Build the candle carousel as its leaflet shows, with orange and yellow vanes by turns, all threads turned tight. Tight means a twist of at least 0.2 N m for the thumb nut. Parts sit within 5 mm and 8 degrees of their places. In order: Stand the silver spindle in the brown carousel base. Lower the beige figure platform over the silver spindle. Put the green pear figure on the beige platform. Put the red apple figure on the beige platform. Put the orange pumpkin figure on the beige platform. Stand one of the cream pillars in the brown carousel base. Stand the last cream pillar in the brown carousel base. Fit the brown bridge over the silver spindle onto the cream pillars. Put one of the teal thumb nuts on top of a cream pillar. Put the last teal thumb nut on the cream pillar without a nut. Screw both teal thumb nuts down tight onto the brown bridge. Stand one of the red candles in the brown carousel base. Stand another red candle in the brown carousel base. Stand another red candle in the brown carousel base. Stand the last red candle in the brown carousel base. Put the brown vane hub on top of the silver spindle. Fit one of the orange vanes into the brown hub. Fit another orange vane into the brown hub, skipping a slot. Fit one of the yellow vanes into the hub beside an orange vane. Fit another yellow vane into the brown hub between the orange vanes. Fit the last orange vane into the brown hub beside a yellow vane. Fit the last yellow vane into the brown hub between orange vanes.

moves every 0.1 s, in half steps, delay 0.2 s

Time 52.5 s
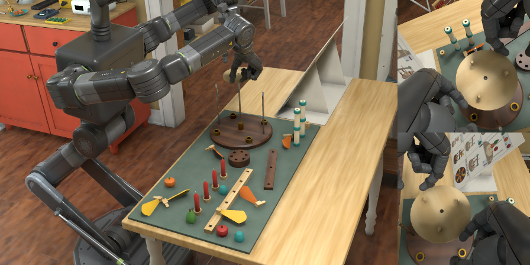C531 R518680618458590513579529554013t515527625i515566625m506543574r490540566l478539560e455647557 L514679651457589488413462530013t515473624i515434625m506456574r490460566l479461560e501649740

R495550507 L495550495
R495554507 L493554495
R495556507e505526497 L493554493
R495554507 L495554493
R495554507 L495554493
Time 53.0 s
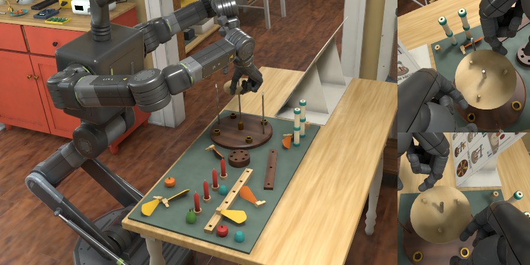C531 R518693619458590513579529554013t515527625i515567626m506543574r490540566l478539560e455655555 L513692651456589488413461530013t515473624i515433625m506456574r490460566l479461560e501655742

R495556507 L495556495
R495556507 L495554495i501495502e500516502
R495556507 L495554493e499510504
R495556507i501504501 L495552493i501495501e499514504
R495556507 L495554493
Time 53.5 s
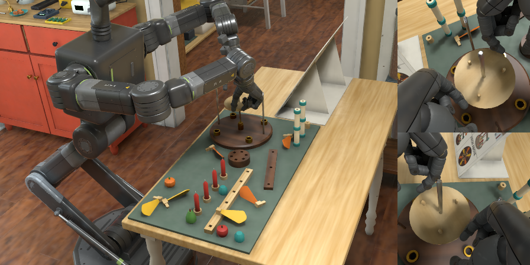C531 R518708619458590513579529554013t515527625i515567626m506543574r490540566l478539560e455663553 L512707651456589488413461530013t515473624i515434626m506456574r490460566l479461560e501659743

R495554507i502503500 L495554493
R495548507i502502500 L495548493
R495536505 L495534493
R494520501i502501500 L496516499
R493506497 L495504505
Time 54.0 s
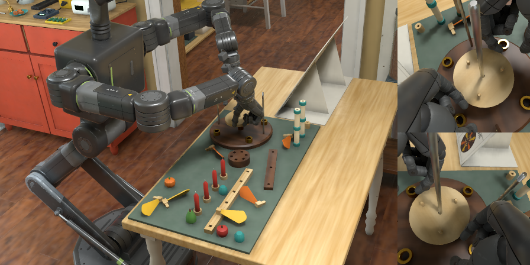C531 R518721619458590513579529554014t515527625i515568625m506543574r490540566l478539560e455669553 L512721651456589488413461530013t515473624i515434626m506456574r490460566l479461560e501663743

R496500491i501500500 L494498509i501496500
R498498489i500499500 L494498509i500498500
R500498490i499498500 L497498507i500502499
Ri499498500 Li499504499
Ri499498500
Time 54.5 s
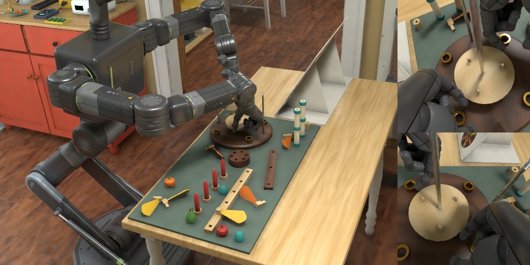C531 R518724617458590514579529555014t515527625i516569625m506543574r490540566l478539560e454671553 L511723653456589488413462531015t515473624i516429626m506456574r490460566l479461560e500665745

hold
R496496499
Li500501500
L496498497
hold
L496496497
hold
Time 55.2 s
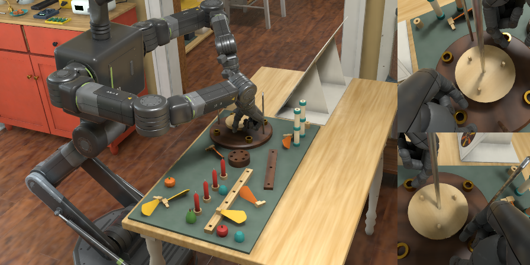C531 R518724617458590514579529555013t515527625i515567625m506543574r490540566l478539560e454671552 L511723653456589488413462531014t515473624i515433625m506456574r490460566l479461560e499665745

hold
hold
R498482500
R496466497
R496466487e498478491
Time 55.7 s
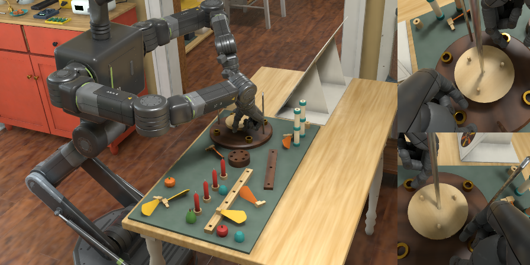C531 R518723617458590514579529555013t515527625i515567625m506543574r490540566l478539560e454670552 L511723653456589488413462531014t515473624i515433625m506456574r490460566l479461560e500665745

R495476473
R495486464
R495492464
R494498478
hold
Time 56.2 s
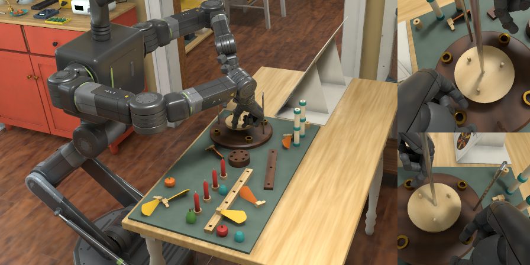C531 R517718610458590514579528555013t515527625i515567625m506543574r490540566l478539560e452667548 L511723653457589488413462531014t515473624i515433625m506456574r490460566l479461560e500665745

R498498500
hold
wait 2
R496498497
R495498495
hold
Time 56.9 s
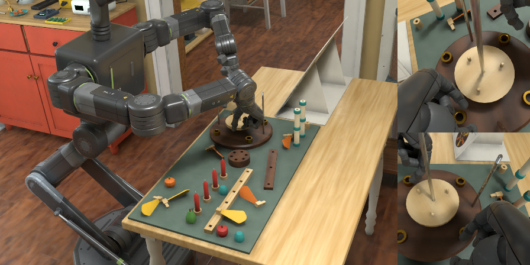C531 R517718609458590514579529555013t515527625i515567625m506543574r490540566l478539560e452667548 L511723653456589488413462531014t515473624i515433625m506456574r490460566l479461560e500665745

hold
hold
Rt500499500i500502500
Rt500491501i500512502m499501511
Rt500477502i502524502m498513534
Rt500468499i506531499m498544547
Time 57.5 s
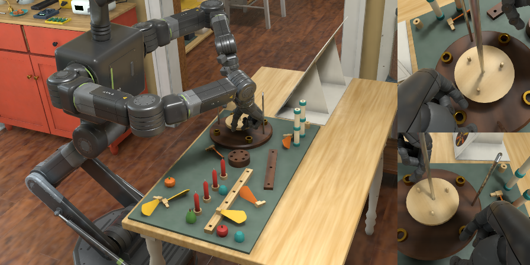C531 R517718609458590514579529555017t515525625i515571626m506543577r490540566l478539560e451667548 L511723653456589488413462531014t515473624i515433625m506456574r490460566l479461560e500665745

Rt500471497i505524497m499557536
Ri506515497m502542514
Rm502524501
hold
hold
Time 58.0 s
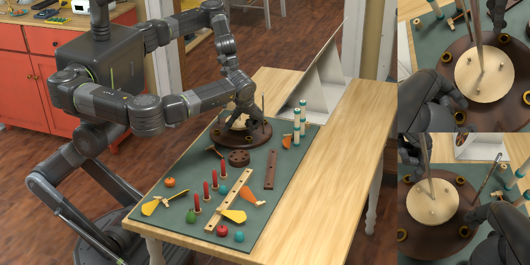C531 R517718609458590514579529555096t515489623i522605625m505599626r490540566l478539560e451667548 L511723653456589488413462531014t515473624i515433625m506456574r490460566l479461560e500665745

R489492482498502500500t500505501i500495501m501491500 L498480500t500501500i500499500
R479484461496506497500t500510501i500489501m500488500 L499460504498502498500
R466476434493512495500t500514501i500488501m500488500 L507444518491508494500
R455470416489518492500t500513500i500488500m500488500e439468434 L514438535486514489500
R451470405485524491500t500512500i500489500m500488500e426462431 L524436553479522482500e432498570
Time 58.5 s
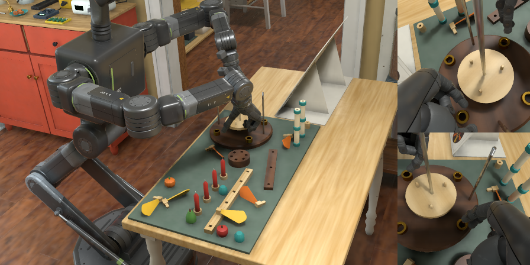C531 R513716601460591513582529550081t515498624i523595626m506594625r490540566l478539560e446665541 L512716654458590486413464534015t515474624i516432625m506456574r490460566l479461560e497664748

R449472403484528489500t500512500i500489500m500488500e419464436 L530438567472530478500
R450476401484532487500t500512500i500489500m500489500e412470440 L535440572468536474500
R449480405484534487500t500504500i500496500m500495500 L533448571469536470500
R449486403483536484500t500503500i500495500m500496500 L534450569470538466500
R449492403485538485500t500498500i501500500m501500500 L531454571472540464500
